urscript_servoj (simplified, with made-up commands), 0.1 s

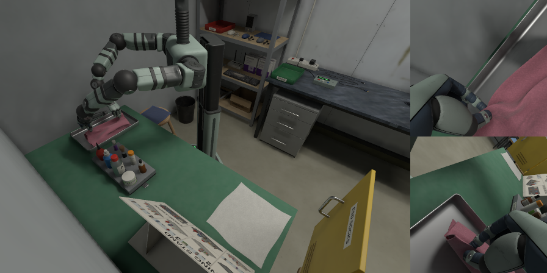R joints 95 17 62 80 40 -38 -136, 458 -16 60, 0 0 -100, -49 87 0, 0, tips 13 31 103, 15 44 104, 5 38 53, -9 36 47. L joints 102 15 38 69 6 -21 -73, 606 64 60, -1 1 -100, -51 86 1, 0, tips 14 -37 102, 14 -50 104, 5 -38 52, -8 -36 47. Torso joints 745. Base. Camera 347 1029 801, -29 -67 -68, -93 36 4
right: servoj([1.6590, 0.3044, 1.0907, 1.3911, 0.6935, -0.6677, -2.3717])
right: rq_move(255)
right: set_thumb([0.013, 0.031, 0.103])
right: set_index([0.015, 0.044, 0.104])
right: set_middle([0.005, 0.038, 0.053])
right: set_ring([-0.009, 0.036, 0.047])
left: servoj([1.7779, 0.2546, 0.6593, 1.2097, 0.1123, -0.3622, -1.2770])
left: rq_move(255)
left: set_thumb([0.014, -0.037, 0.102])
left: set_index([0.014, -0.050, 0.104])
left: set_middle([0.005, -0.038, 0.052])
left: set_ring([-0.008, -0.036, 0.047])
set_torso([0.745])
set_base([0.000, 0.000, 0.0000])

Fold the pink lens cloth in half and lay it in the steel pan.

right: servoj([1.6375, 0.3105, 1.0445, 1.3222, 0.6791, -0.7096, -2.4341])
right: set_thumb([0.014, 0.040, 0.100])
right: set_index([0.016, 0.037, 0.101])
right: set_ring([-0.009, 0.035, 0.047])
left: servoj([1.7001, 0.1750, 0.6689, 1.0711, 0.1061, -0.3916, -1.2629])
left: set_thumb([0.014, -0.042, 0.100])
left: set_index([0.014, -0.045, 0.102])
set_base([0.000, 0.000, -0.0002])
